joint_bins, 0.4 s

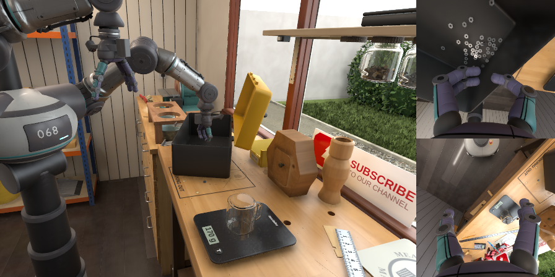R joints 143 -11 56 41 155 106 135, 324 23 357, 0 0 -100, 0 100 0, 83, tips 0 -50 96, 8 49 97, -8 49 97. L joints 132 12 -36 83 24 -54 94, 343 383 127, 0 0 -100, 79 -61 0, 13, tips 0 12 84, 8 -11 85, -8 -12 84. Torso joints 390. Camera 722 -346 462, -42 83 -37, 89 46 3

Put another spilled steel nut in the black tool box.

128 128 128 128 128 128 128 255 128 128 128 128 128 128 128 128 128 130 113 135 124 112 114 111 7 128 124 128 128 132 128 128 133 128 128
